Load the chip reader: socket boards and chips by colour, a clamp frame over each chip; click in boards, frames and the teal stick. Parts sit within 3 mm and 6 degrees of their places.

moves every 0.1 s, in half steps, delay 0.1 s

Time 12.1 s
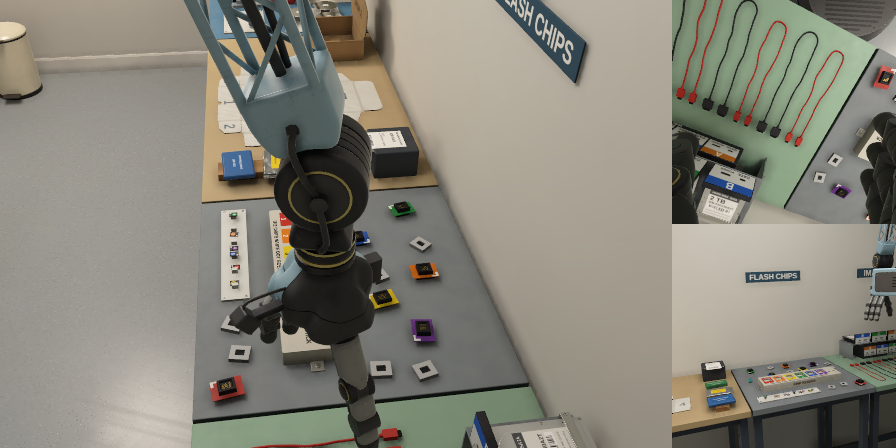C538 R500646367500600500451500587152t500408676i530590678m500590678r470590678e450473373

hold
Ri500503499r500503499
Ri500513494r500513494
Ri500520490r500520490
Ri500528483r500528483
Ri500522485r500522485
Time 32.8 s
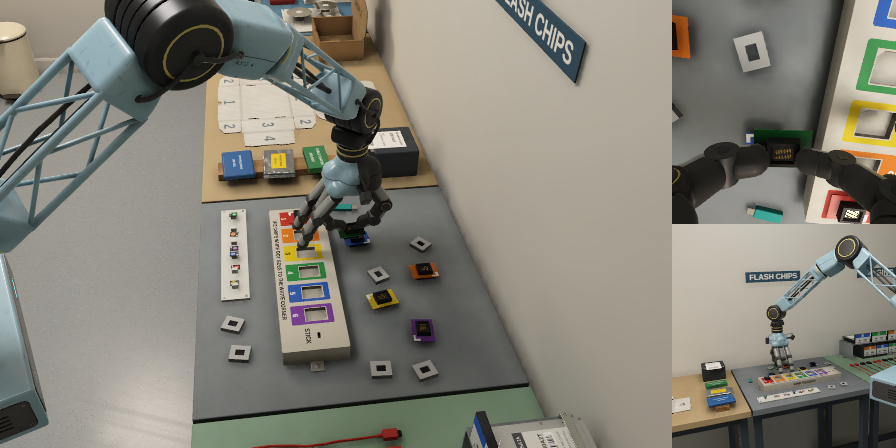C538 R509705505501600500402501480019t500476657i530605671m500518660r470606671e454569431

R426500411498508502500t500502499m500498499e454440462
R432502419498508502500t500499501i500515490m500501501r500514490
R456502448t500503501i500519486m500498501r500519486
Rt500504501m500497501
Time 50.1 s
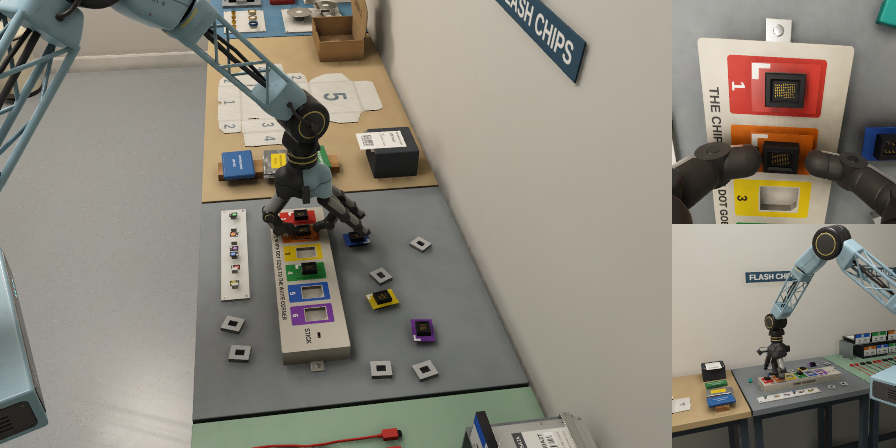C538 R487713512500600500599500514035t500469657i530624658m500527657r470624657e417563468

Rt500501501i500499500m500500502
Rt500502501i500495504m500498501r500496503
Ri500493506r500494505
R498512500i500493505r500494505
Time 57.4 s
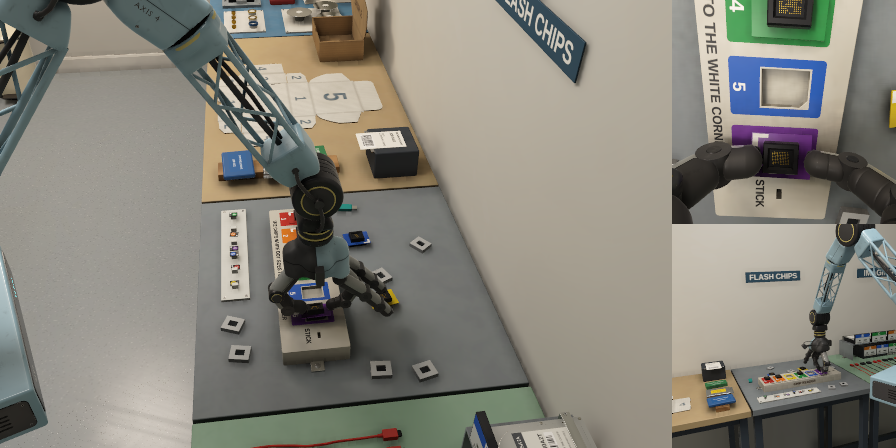C538 R495712455500600500599500514034t500470656i530624657m500527656r470624657e427550440

Rt500501502i500497503m500500503r500497503
R500526496i500493506m500500503r500495505
Ri500493506r500493506
R500524496i500494505m500500503r500493505
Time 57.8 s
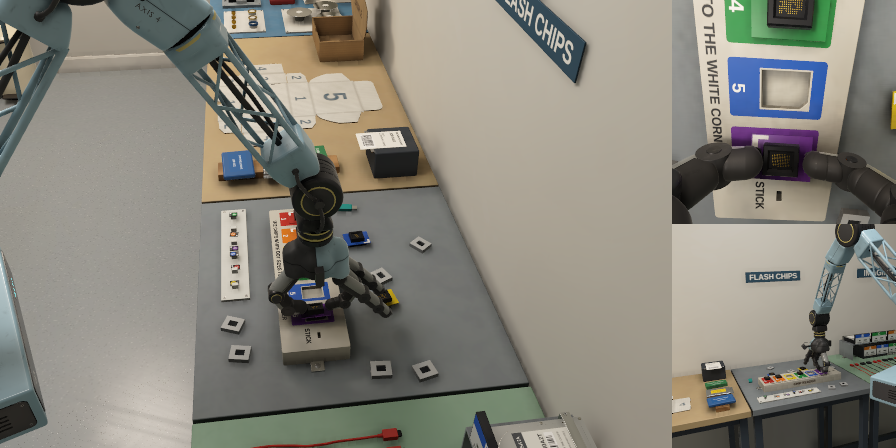C538 R495713455500600499599500514032t500470654i530619662m500525655r470620661e428551441

R500514496t500500503i500499501r500498501
R500504496t500499503i500504497m500504505r500505496
R500494496t500498502i500507494m500505504r500508494
R500484496i500506495r500507495
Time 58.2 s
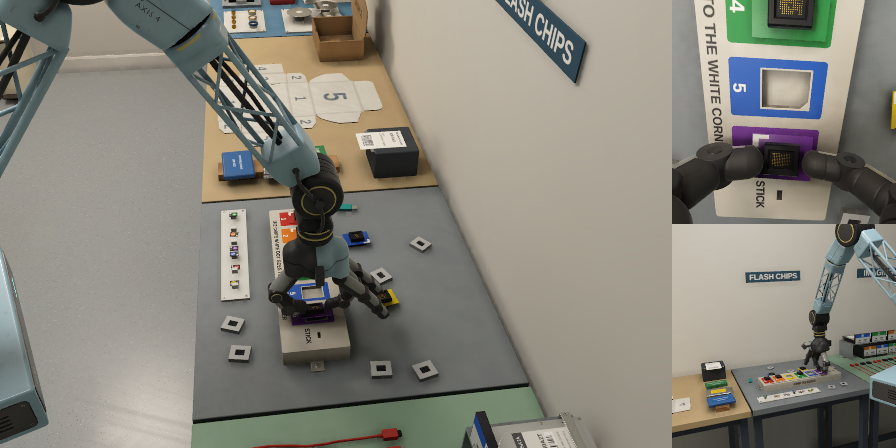C538 R495712455500600499599500514031t500471656i530620661m500525657r470620661e427551441

R500472498t500497502m500506504
R500462500i500503497m500503502
R500462500m500501500
R500466500i500501499r500502498
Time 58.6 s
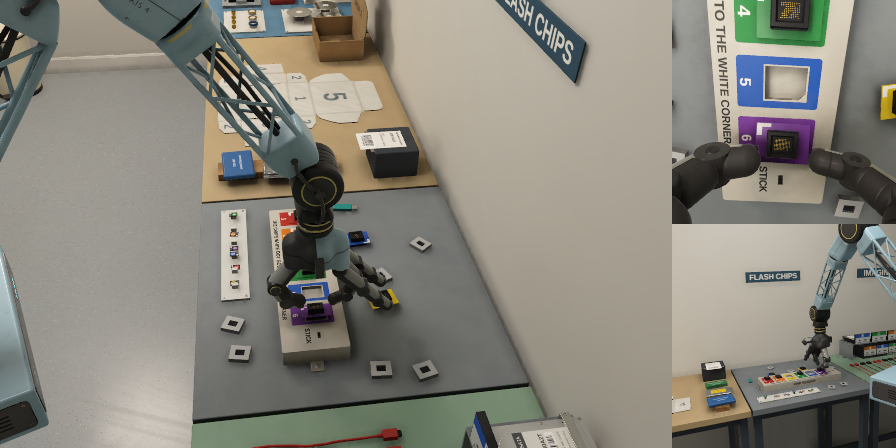C538 R495706454500600500599500514040t500468658i530624658m500531661r470623659e424548439

R500476500i500503497
R500486500i500503497
R500494500
hold
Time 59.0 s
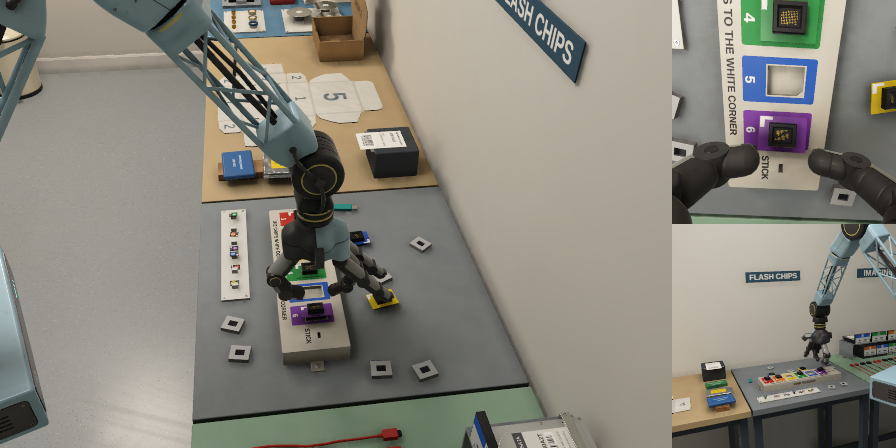C538 R495702454500600500599500514040t500467658i530623659m500531660r470623659e421545437

hold
hold
R500500504490500498500t500503500i500502498m500497500r500502498
R498500508480502497500t500502499m500498499r500501499
R495502516470502493500t500503499i500499501m500496499r500498502e473520569
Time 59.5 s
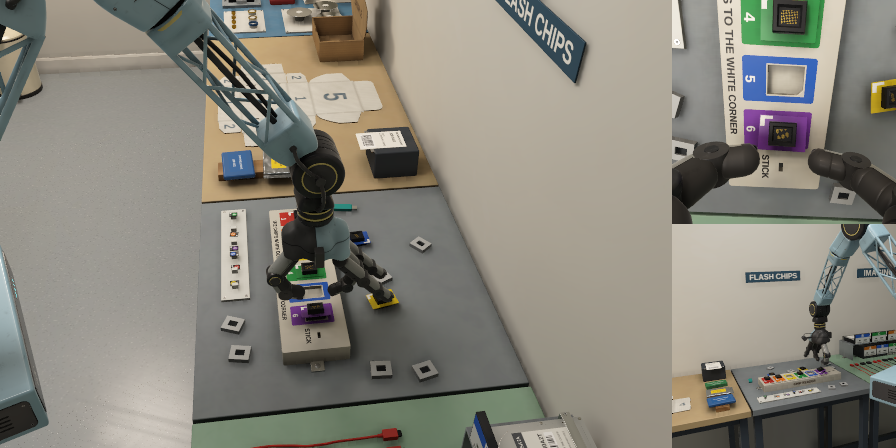C538 R495701455500600496599500514038t500468658i530622660m500529660r470622659e419546442

R495504516464500494500t500502500i500503497m500498500r500503497e477524571
R499504514468500493500t500501500i500503497r500502498e481526565
R499506512476500495500i500504496m500500501r500504497
R498504506486500497500m500499500r500503497
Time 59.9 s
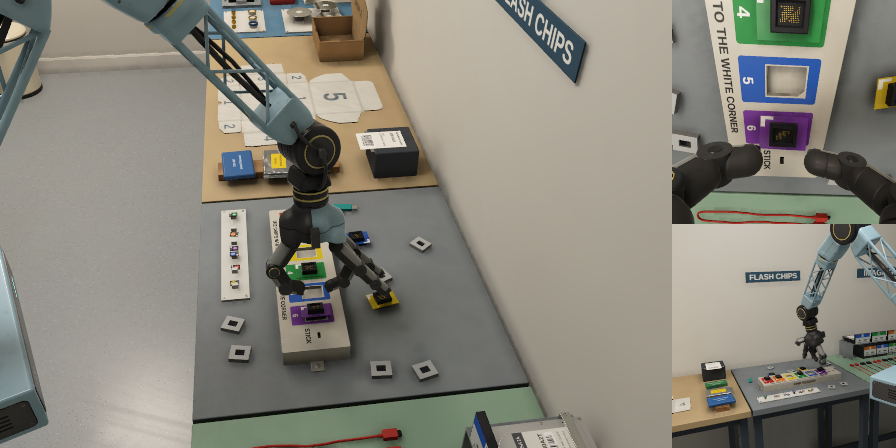C538 R494702457504597475599499513034t500470658i530621661m500527659r470621660e415551454

Rt500502499i500501499m500496499r500499500
Rt500501500i500505496m500500501r500502498
Rm500501501
R500502500t500500501i500505496
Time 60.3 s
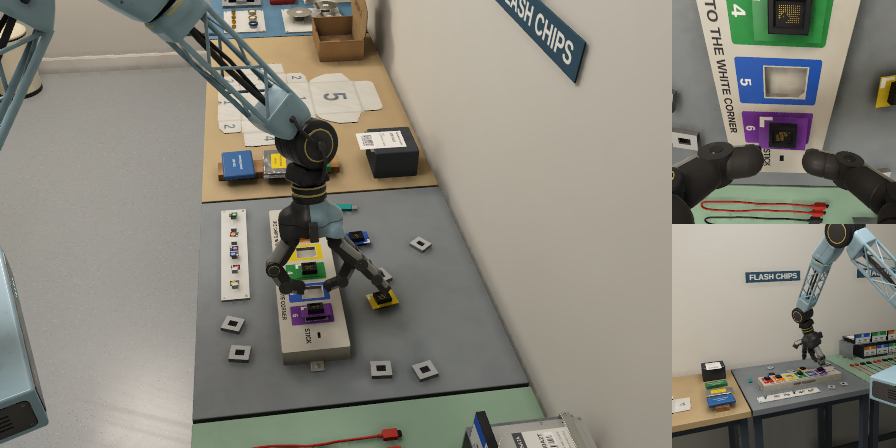C538 R494702457505595471599499513031t500471657i530620661m500525659r470622659e415552456

R502514496502500500500i500504496m500501500
R502528492i500502498
R502534490502500500500
R502532490t500502500m500498500
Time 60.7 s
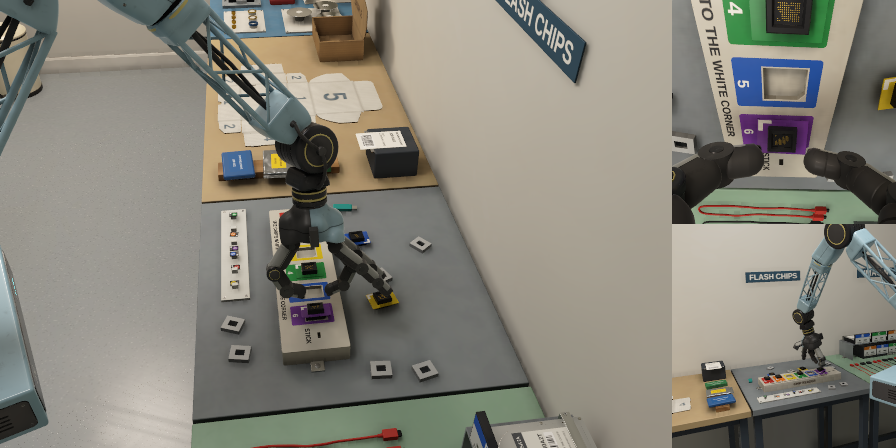C538 R494706457505596471599498513033t500471658i530625657m500527660r470625657e417554457

R502522492t500505500m500495500
R502512496t500505500m500495500
Rt500504500m500495500
R500500500t500503500m500495500
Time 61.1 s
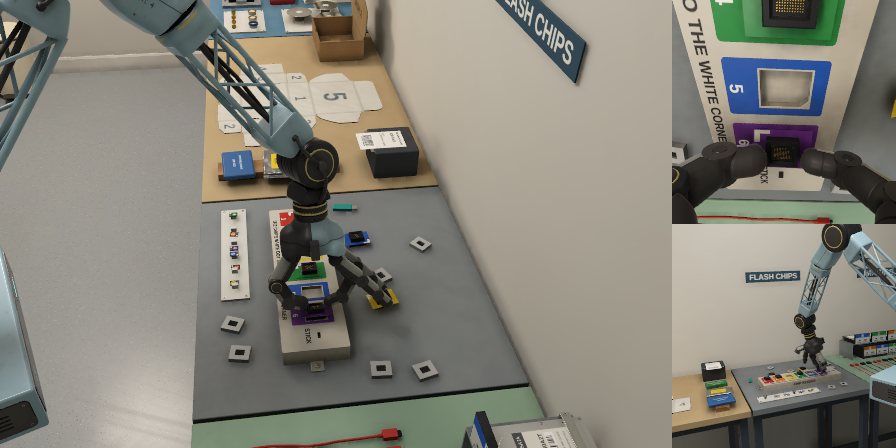C538 R495710455505596472599498513026t500474658i530625657m500523660r470625657e419555458

Rt500498500m500495500
Rt500499499m500499499
Rt500501498i500496503m500497498r500496503
Ri500493506m500497498r500493506
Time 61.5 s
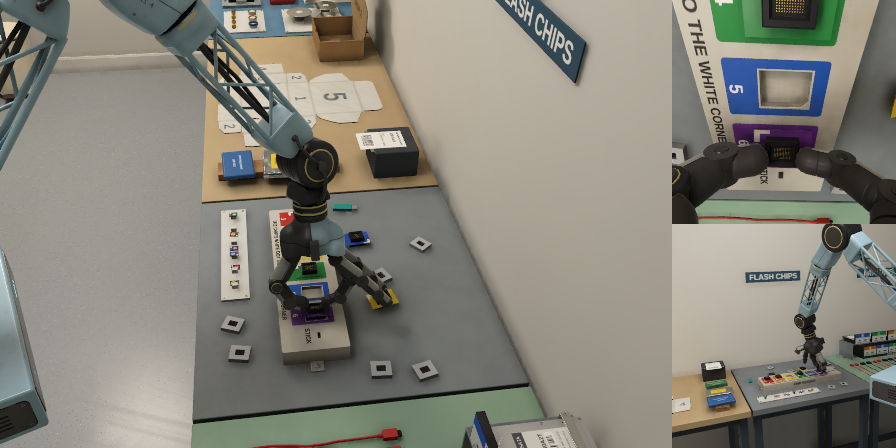C538 R495710455505596472599498513022t500474658i530625657m500520661r470625657e419555458

R500498498502500500500t500503499i500493506m500496498r500493506
R500488498506500500500i500492506r500492506
R500478498514500503500i500492506r500492506
R500480496526500507500i500492506r500492506e513468433
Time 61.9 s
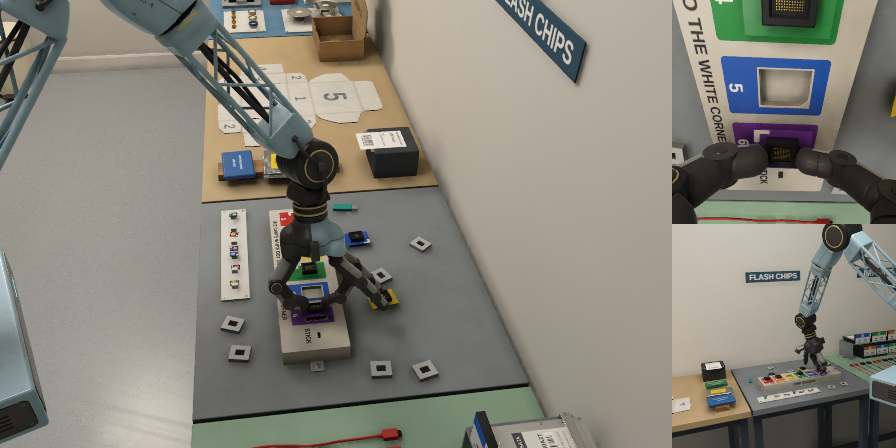C538 R495709455505597474599498513022t500475658i530616664m500520660r470615664e419553453

R502490490538500508500i500492505r500492505e524468419
R502496492538500508500e530474417
R504496494532500507500e532480420
R502498496522500503500i500498501r500498501
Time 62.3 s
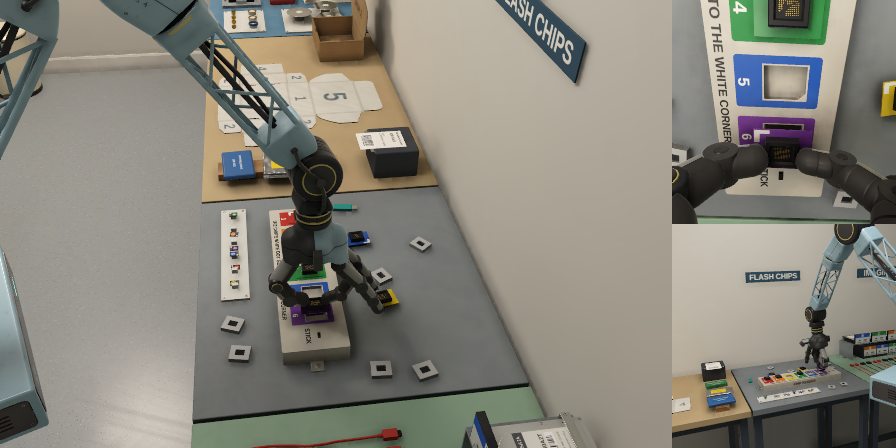C538 R495707455501600495599500513022t500475658i530607670m500520660r470607670e423548442

hold
hold
hold
R500510500500500504500
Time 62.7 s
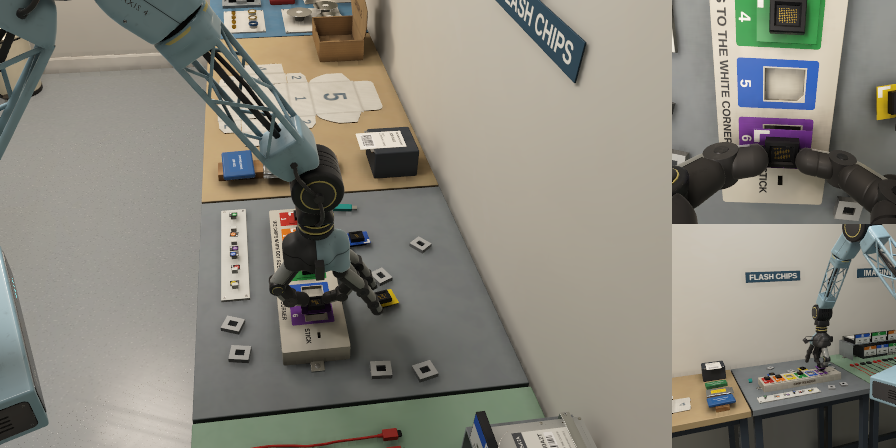C538 R495706455500600504599500513022t500475658i530606671m500520660r470605671e425547434

R500516500t500502499m500497499
R502516500t500501500m500499500
R500510500t500499500m500501500
hold
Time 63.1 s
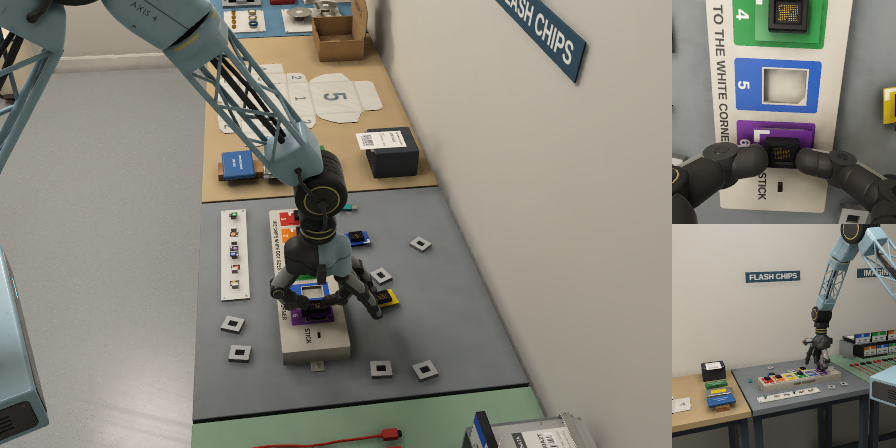C538 R495709455498600504599501513022t500475658i530606671m500520660r470605671e428549435

Rt500498500m500502500
Rt500498500
R500500500t500496500m500504500
R500500500498500500500t500494500i500506496m500507500r500506496
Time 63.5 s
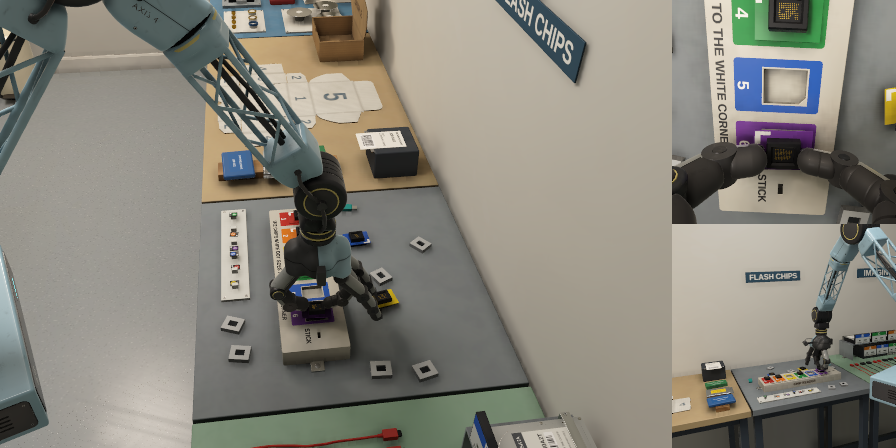C538 R495709455498600505599501513026t500473658i530606671m500522660r470605671e428549435

R500502500496498498500t500496500i500512492r500512492
R500508500494498496500t500498500i500515490r500513491
R500516500494500496500i500511492r500511492
R500520500496500498500i500507494r500508494
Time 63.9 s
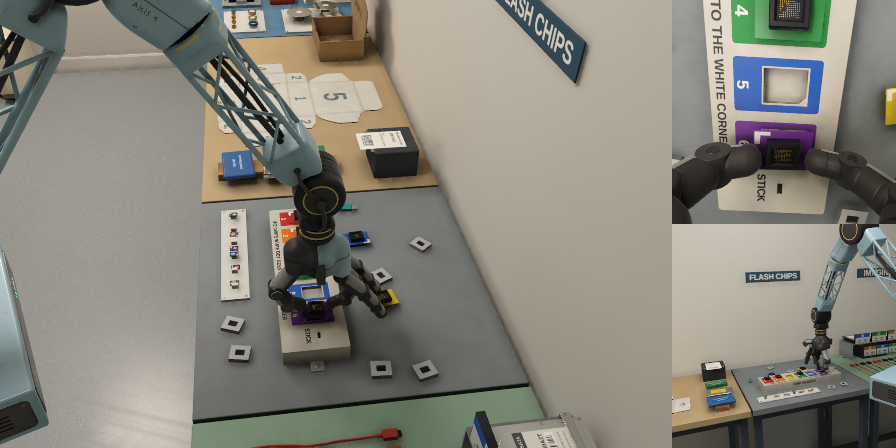C538 R495711455500600502599500514036t500469658i530619662m500528660r470617663e427550438

R500520500i500504496r500506495
R500524500t500501501
R500528500
R498526500t500502501m500500502
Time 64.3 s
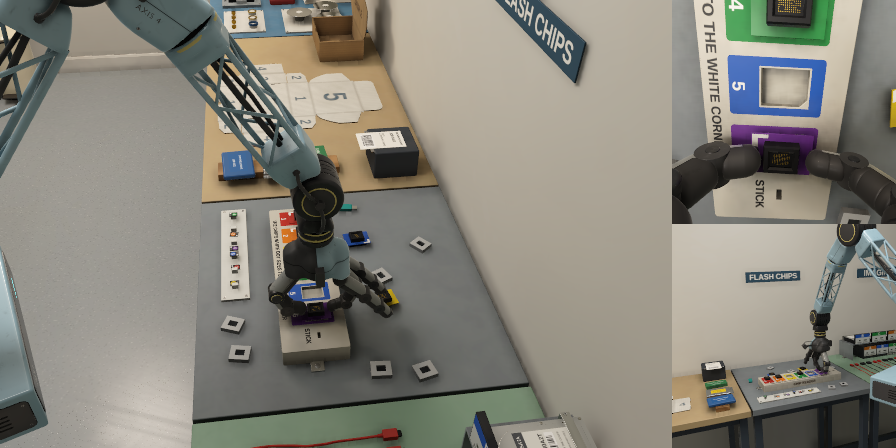C538 R495713455500600500599500514036t500468657i530623658m500528658r470623658e428550439

Rt500502501i500495504m500498501r500495504
Ri500493505r500493506
Ri500493506r500492506
R500514500i500495504r500494504
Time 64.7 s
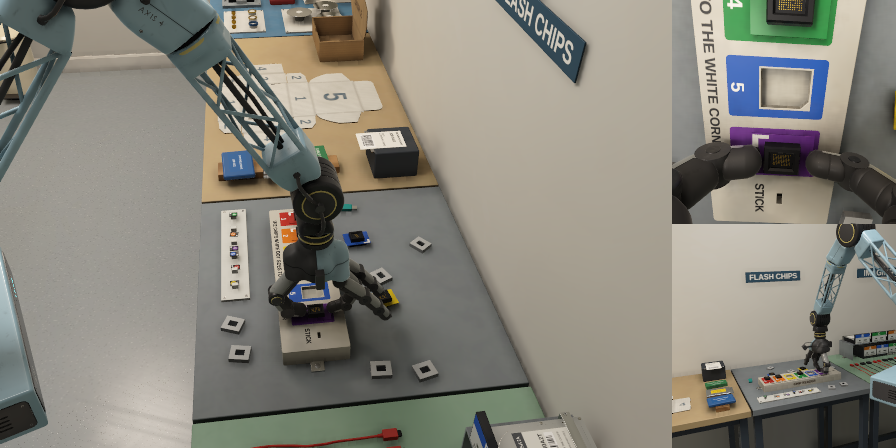C538 R495714455500600500599500514036t500469656i530620660m500528657r470620660e429551439

R500494500t500500502i500499501m500499502r500499501
R506474502t500498502i500505497m500502503r500506496
R537460516500494500500t500496501i500508494m500505502r500507495
R570458535500486500500t500501501m500500501r500507494
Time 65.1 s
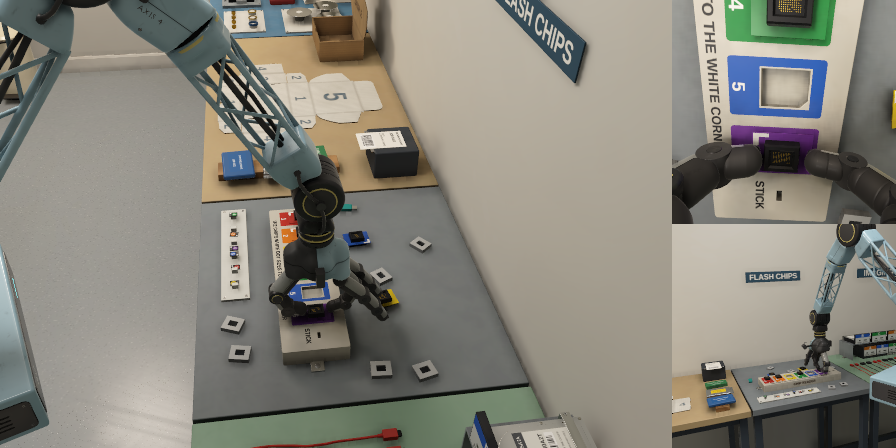C538 R496710455500600500599500514036t500469657i530620661m500528659r470619661e427550439

R594476548500482500500t500502500i500502498m500497500r500503497
R600490549500482500500t500504500i500496503m500495499r500496504
R594502546500482500500t500502500i500501499m500498500r500501499
R586512542500484500500t500502500i500501499m500498500r500501500
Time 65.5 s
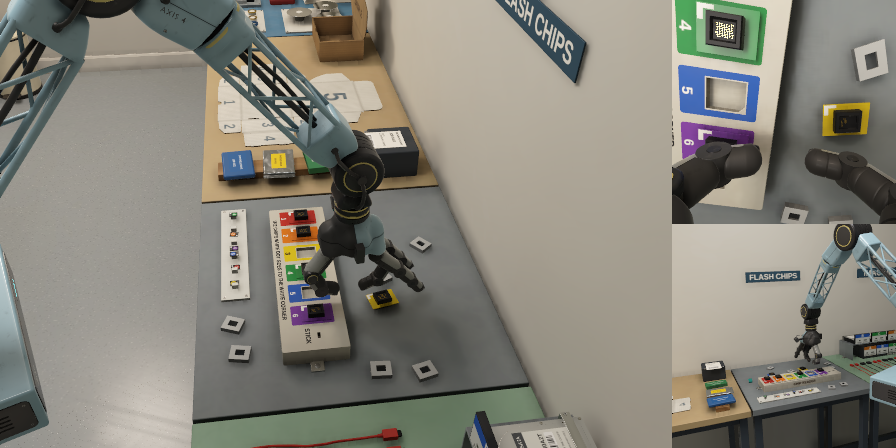C538 R512706463499600500597501525034t500470658i530622659m500527660r470623658e434555441

R563520531500488498500t500500501i500503497m500501500r500503497
R541522520502492498500m500501500
R516516509r500502498
hold
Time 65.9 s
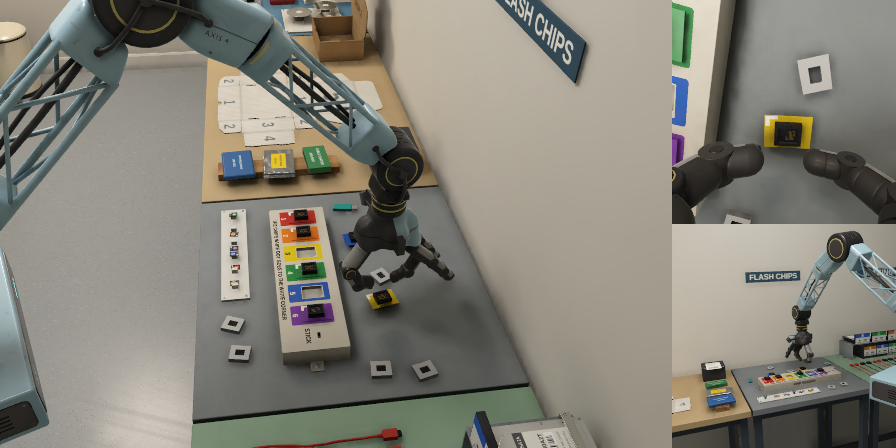C538 R526709470499600500594501534033t500471658i530624657m500527660r470624658e443565444

Rt500500499
hold
R500502500
R500514500
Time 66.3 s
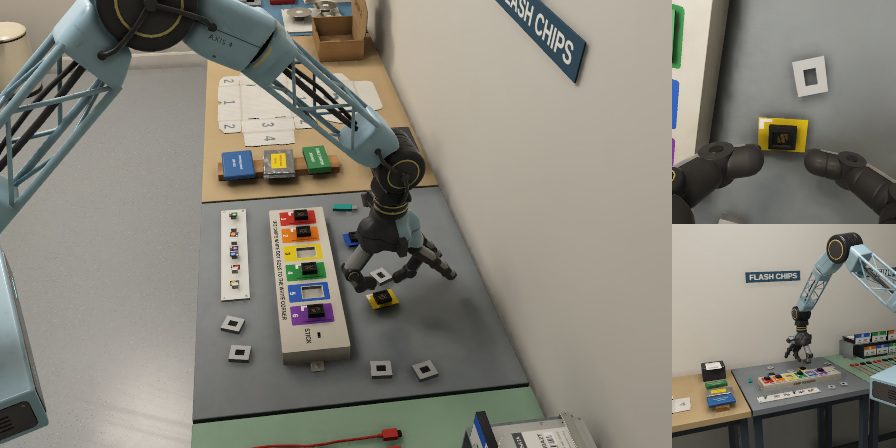C538 R527710470500600500594500534033t500471658i530624657m500527660r470625657e443565444

R500526498498502500500e507514516
R500534498e509518516
R500532500t500501500m500499500e511518512
R500522500t500505500m500496500
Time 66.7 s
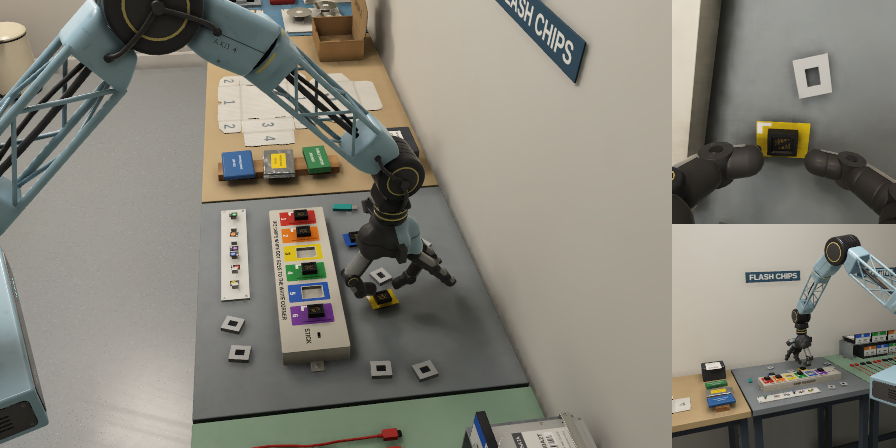C538 R527714470499600499594501533033t500471658i530624657m500527660r470625657e445568446

R500512500
Rm500496500
Rt500503500m500496500
R500500500m500496500
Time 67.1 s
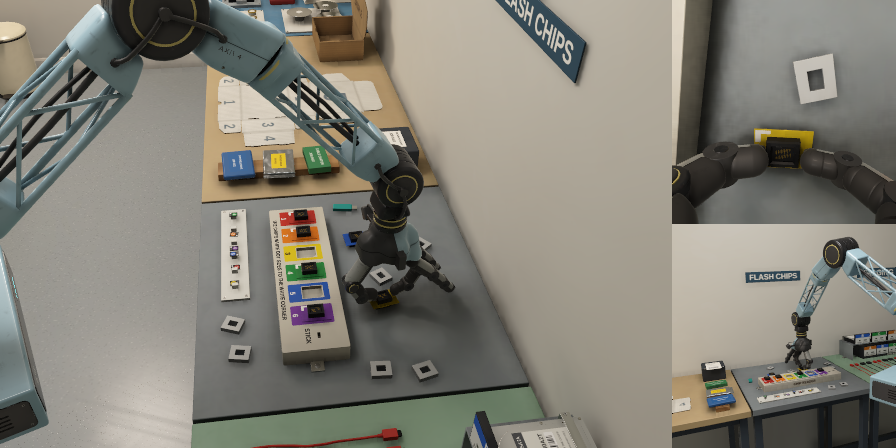C538 R527718470499600499594501533024t500475658i530624657m500523660r470625657e446570447

Rt500503500m500496500
Rt500499500i500500501m500499500
Rt500501498i500497503m500497498r500494505
R500496500t500501498i500493506r500493506
R498478500t500503499i500493506m500496499r500493506
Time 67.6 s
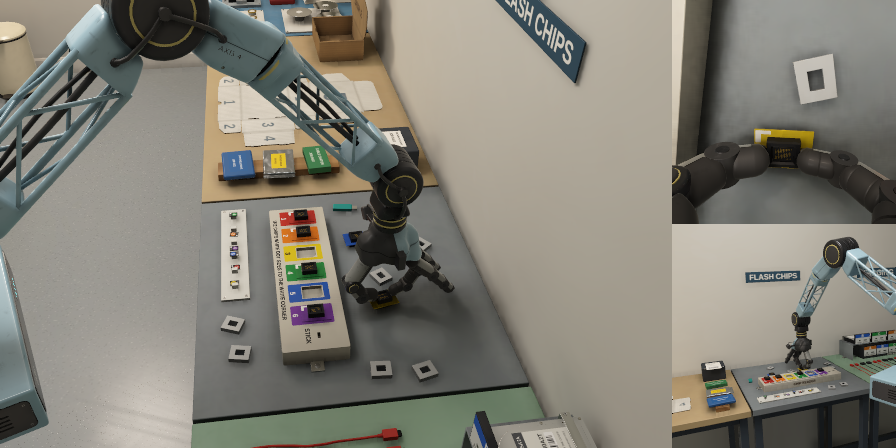C538 R527718470500600499594501533022t500475658i530623658m500521660r470622659e446570447

R490456506i500492506m500496499r500492506
R465442524502506500500i500492506r500492506
R438442543500510500500i500492506r500493505
R419452558500512500500i500492505r500494504
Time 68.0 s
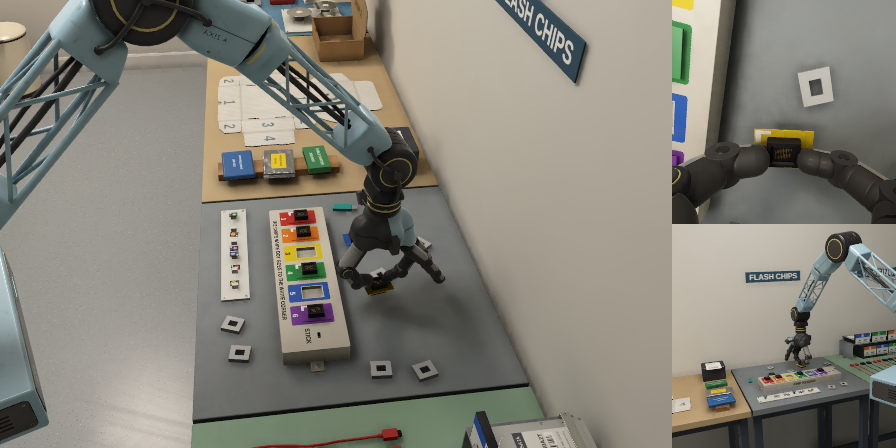C538 R520707475500600500595500530022t500476658i530612667m500521660r470612667e438562447

R411466564500512500500
R409480564500514502500
R409490564498514502500i500498501r500497502
R413500562498512502500
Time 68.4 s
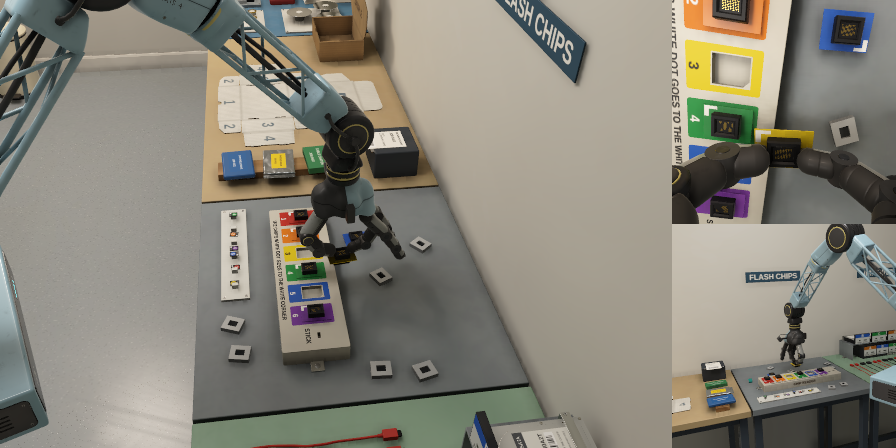C538 R502702488500600500598500520022t500476658i530606670m500521660r470608670e424555452

R423510558500510502500
R444520541500508502500
R465526524500506500500
R484518511
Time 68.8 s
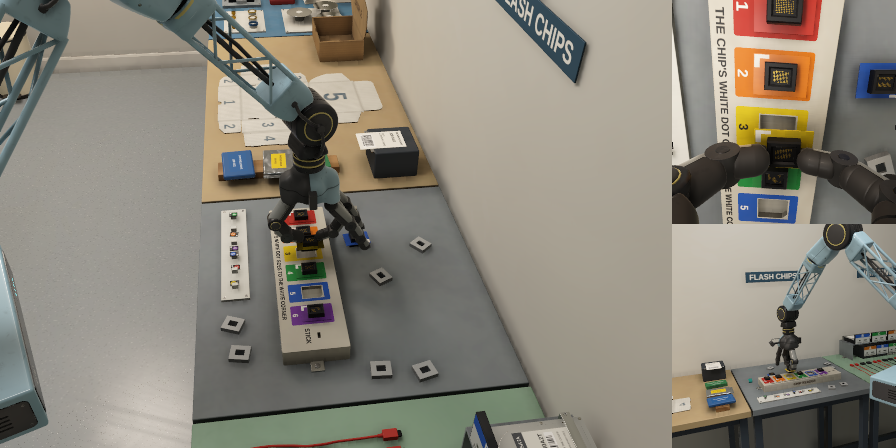C538 R489706497500600500599500514022t500476658i530606670m500521660r470606671e418555458

R496506502
hold
hold
R500506500502500502500
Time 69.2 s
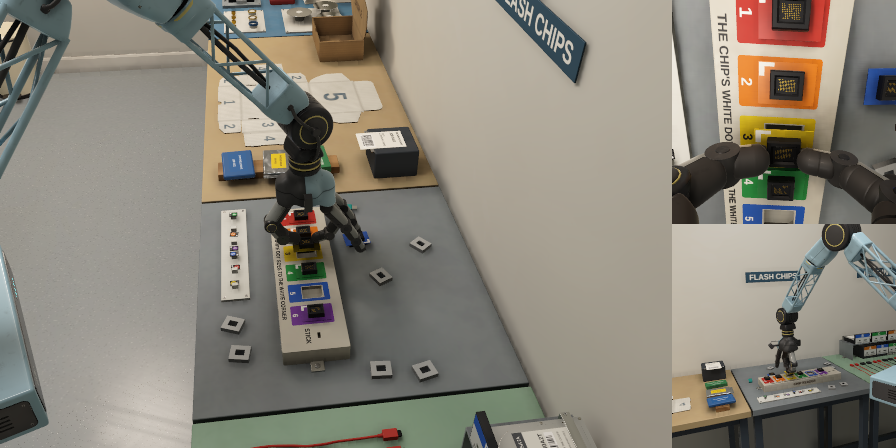C538 R489707498500600500599500514022t500476658i530606670m500521660r470606671e418555458

R500514500502502500500t500502499m500497498
R500516498502502500500t500501500m500499500
R498510500t500499500m500501500
R500504500
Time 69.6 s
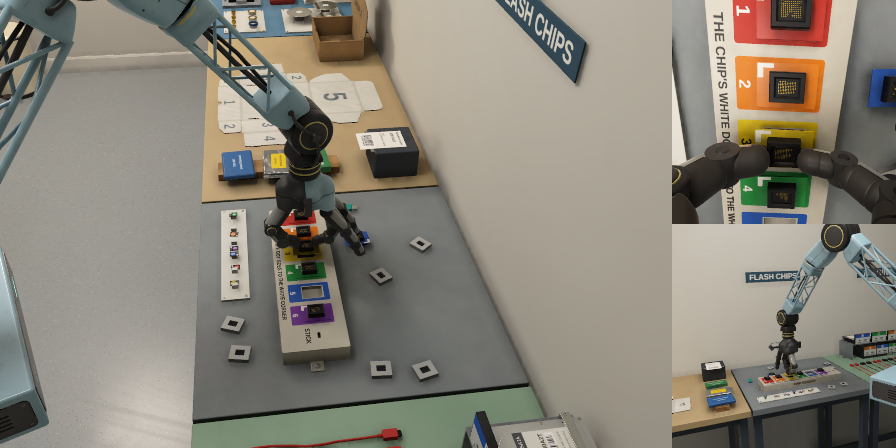C538 R489709498499600501599500513023t500476658i530606670m500522660r470606671e419556458

Rt500498500m500501500
Rt500498500m500502500
Rt500496500m500504500
R502500500t500494500i500506496m500506500r500506496
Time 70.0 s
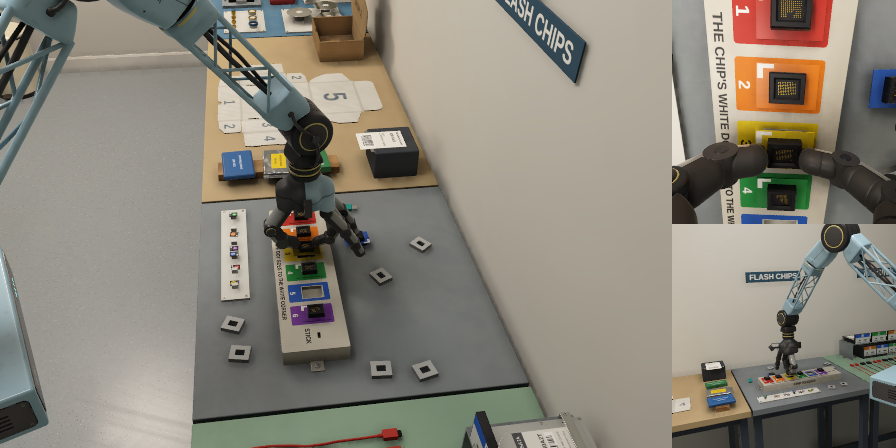C538 R489709498499600501599500513027t500474658i530606670m500524660r470606671e420556458

R502502500t500495500i500512492r500512492
R502510500498498500500t500497500i500515490r500514490
R502516500r500512491
R500520500i500507494r500508494
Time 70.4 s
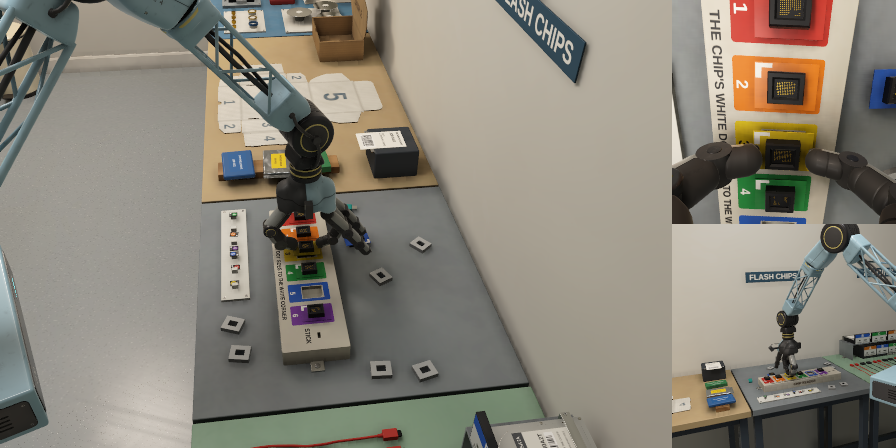C538 R489711498499600500599501514036t500469658i530619662m500528660r470618663e420557459

R500520498r500505496
R500524498i500503497
R500528498r500501499
Rr500501499
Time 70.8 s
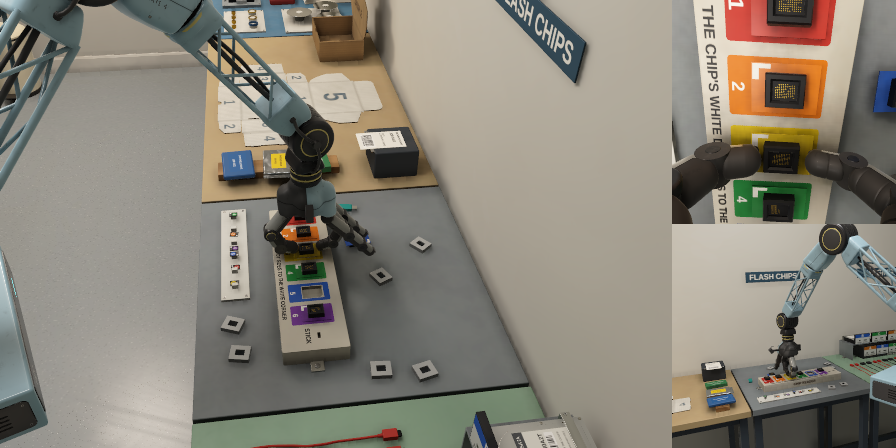C538 R489713498499600500599500514036t500469657i530621661m500528658r470624658e422559460

Rm500502502
Rt500502501i500501499m500498501r500498502
Ri500498502r500494505
R500514498t500502501r500493506
R500496498t500501501i500500499m500499502r500497503
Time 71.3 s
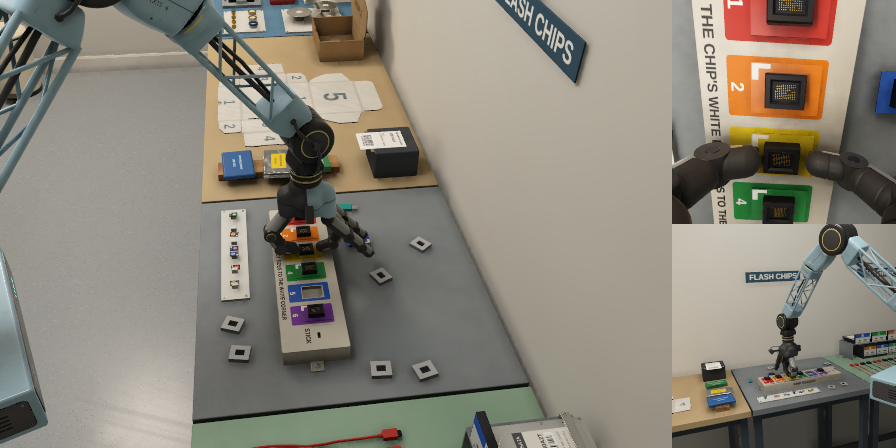C538 R489713498499600500599501514036t500469656i530619662m500528658r470620661e422559460

R504476502500498498500t500499501i500503497m500502502r500503498e482490501
R529460521500486498500t500497501i500505496m500505502r500506495e494496500
R556456541500470500500t500498501i500504497m500503501
R578474552498460500500t500498501m500502501
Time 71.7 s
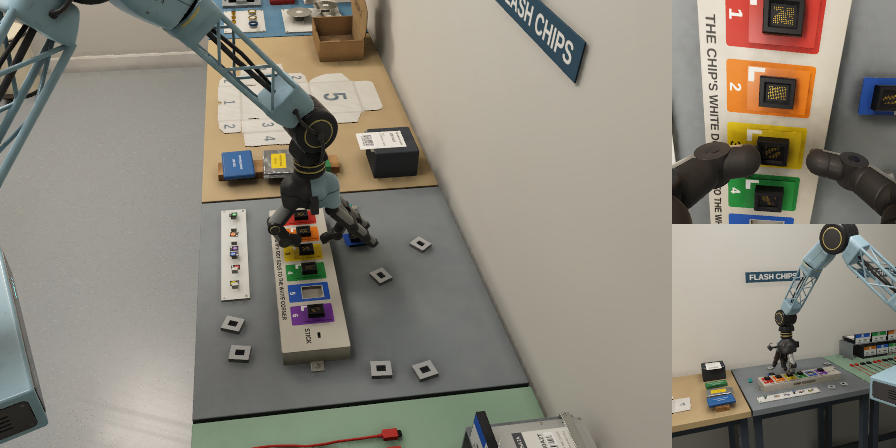C538 R493708500500600500598500521039t500468657i530619662m500530660r470623659e420558460

R583490556500456500500i500505496
R579502556500458500500i500504496
R572510551502462500500
R554520538502472498500i500503497
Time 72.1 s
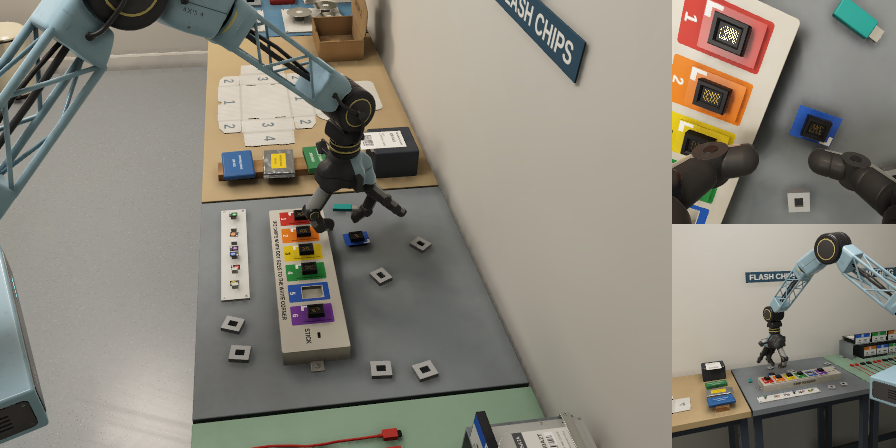C538 R509706512499600499587501549041t500467658i530622660m500531660r470624658e430566462

R533522523502482498500i500503497
R512516509
hold
R500500500i500503497
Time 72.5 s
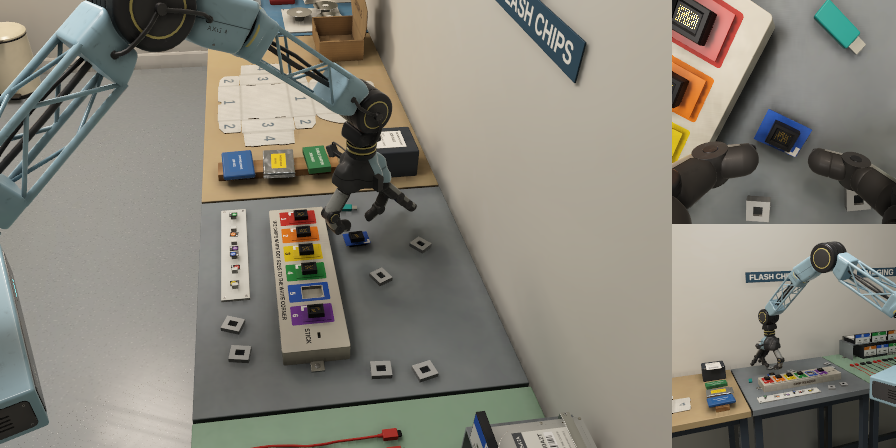C538 R516710516500600500581501559041t500466658i530621661m500531660r470624658e437574464

hold
R500498500500502500500t500503500i500504496m500498500
R500492500500518500500t500506500m500495500
R498482500500538500500i500505495m500495500
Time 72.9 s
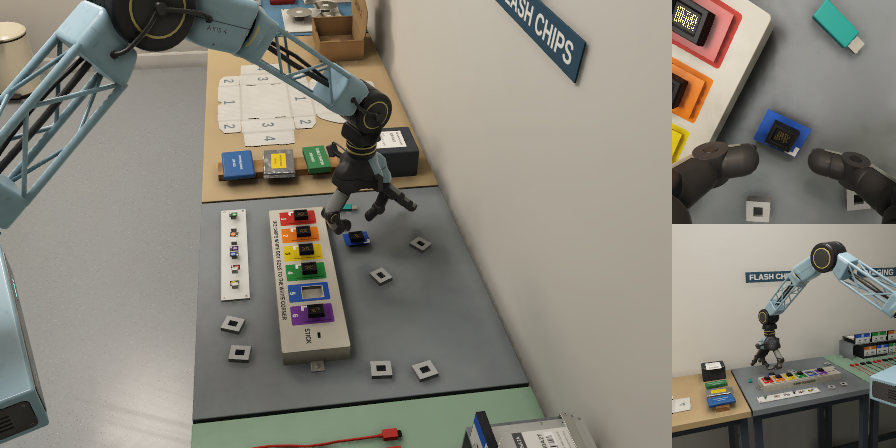C538 R516709516500600500584500555037t500469658i530619662m500529660r470624658e436574464

R498482500500566500500t500502499i500504496m500497499r500500499
R500484498500586500500t500499500i500505495m500499500r500501499
R500490498500594500500
R500492498500596500500t500500499i500505496m500497499r500502498
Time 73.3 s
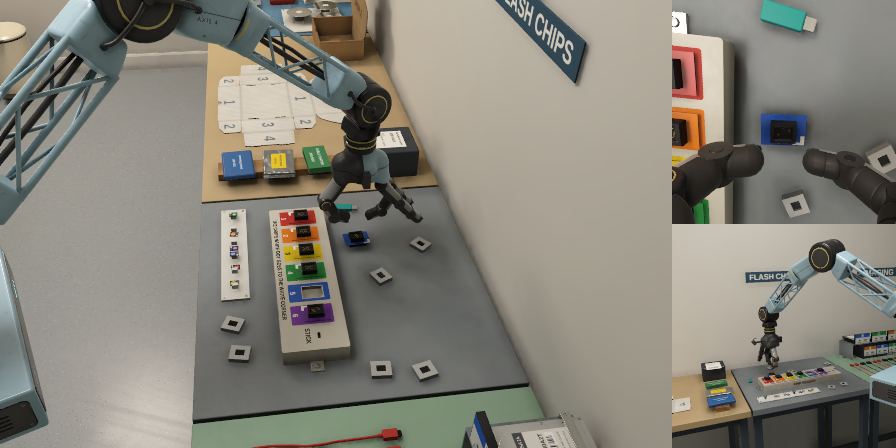C538 R515706516500600500600500502033t500470658i530619662m500526660r470622660e431573468

R498496500500596500500t500501500i500506495m500499500r500503497e470512537
R498500500500596500500m500499500
R500504500498596500500t500503500i500500499m500497499r500501499
R500504498498596500500t500501500i500501499m500499500r500504496
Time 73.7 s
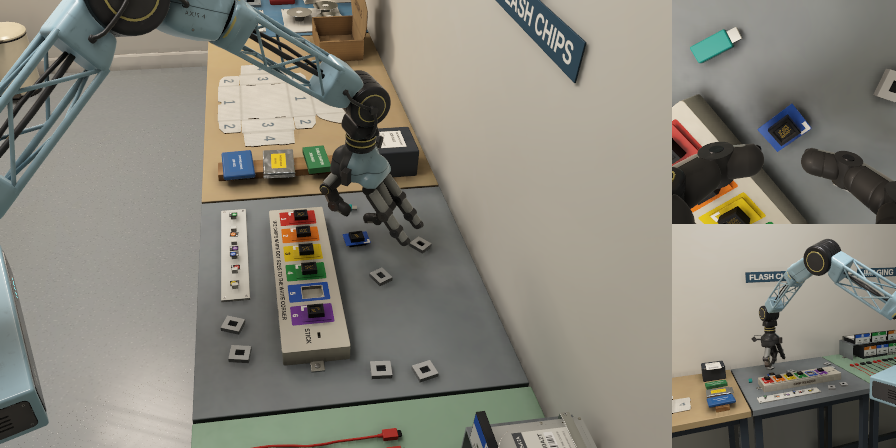C538 R515706516500600500578500437030t500471658i530623658m500524660r470621661e425576475

R500506498500590500500t500501500m500501500
R500512498500582500500
R500518498500564500500i500501499
R500520500500544500500
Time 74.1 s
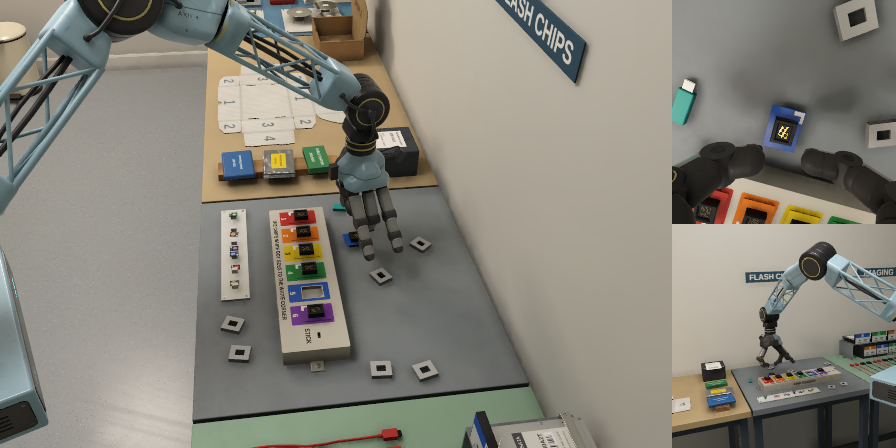C538 R515708516499600500530501404029t500472658i530624657m500525660r470620661e422580481

R498512500500522498500
hold
hold
hold
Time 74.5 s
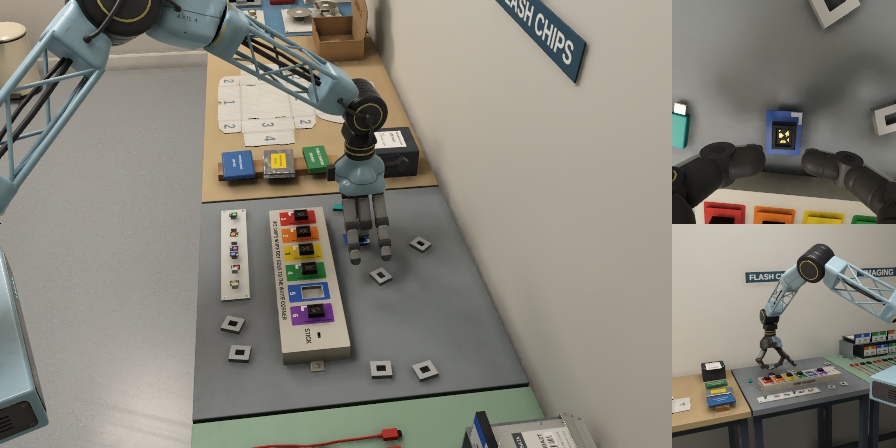C538 R515709516500600500520500402030t500472658i530625657m500525660r470620661e421581482

R502516498
R502530498
R502538498
R500534500t500502500m500499500
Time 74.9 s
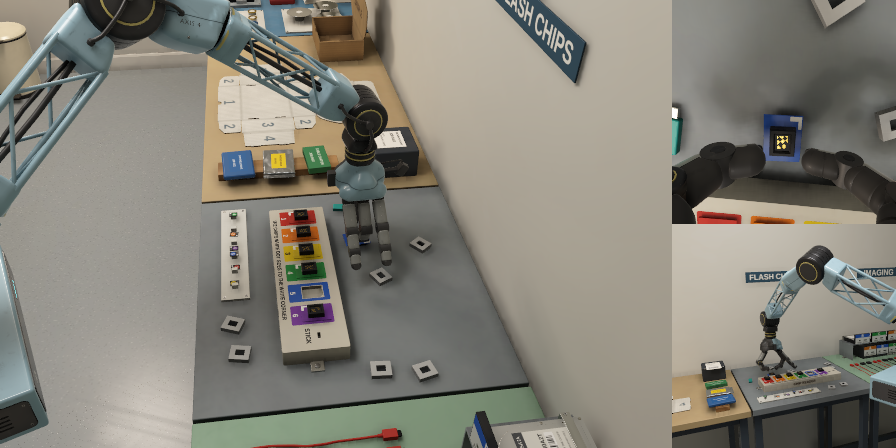C538 R515714515500600500520500402030t500472658i530625657m500525660r470620661e423583483

R500522500t500505500m500495500
R500512500t500505500
Rt500504500m500495500
Rt500503500m500495500
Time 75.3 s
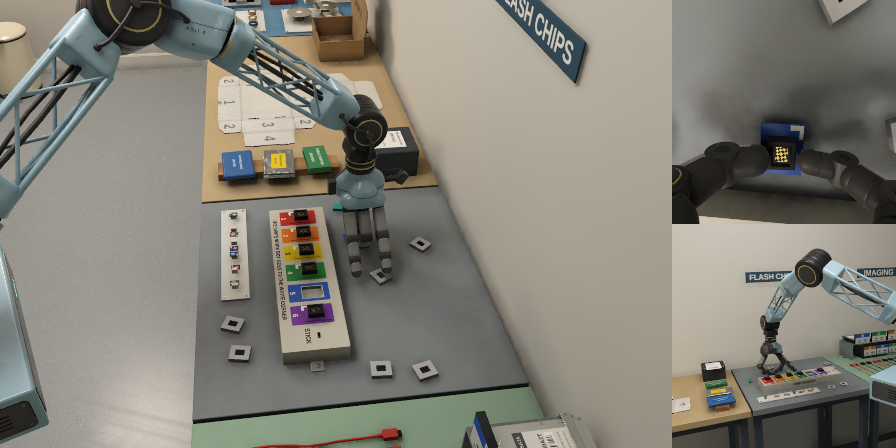C538 R515718515500600500520500402021t500477658i530625657m500520660r470620661e424585483

Rt500503500m500495500
Rt500499500m500500501
Rt500500498i500497502m500497498r500503497
Rt500501498i500493506r500499500
R500498500498498500500t500503499i500493506m500496498r500498502
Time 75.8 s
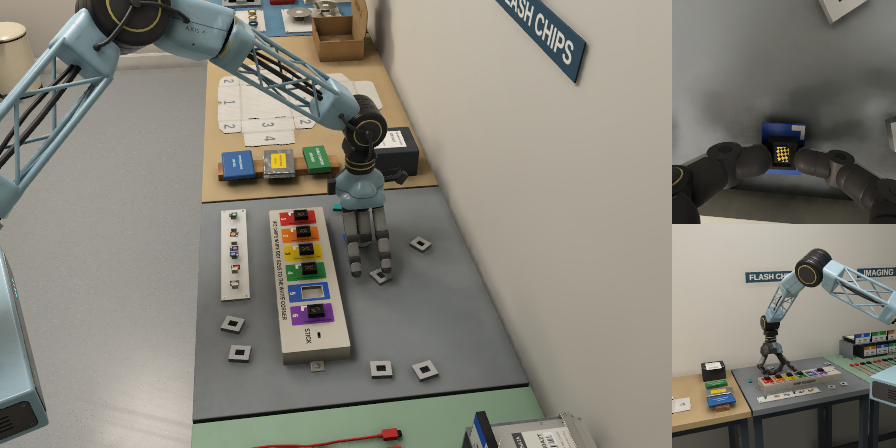C538 R515717515500600500520500402019t500477658i530623658m500518660r470620661e424585483

R498478496498494500500i500493506r500498501
R496456492500484500500i500492506
R489448476502456500500i500493505r500500499
R482456461500428502500r500502498e496442456
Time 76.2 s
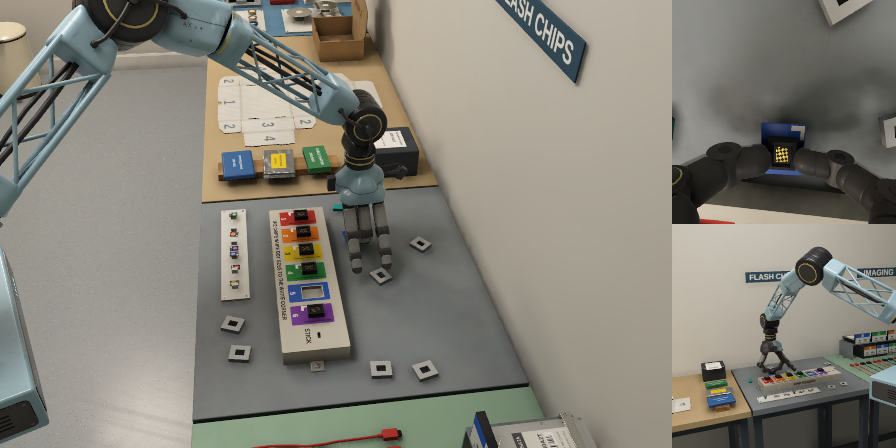C538 R515713515500600500526500403018t500477658i530615665m500518660r470613666e423582482

R478466453498412502500i500496503e500442450
R478474451500410502500e504444446
R478480451500408500500e507448444
R478484451500408500500
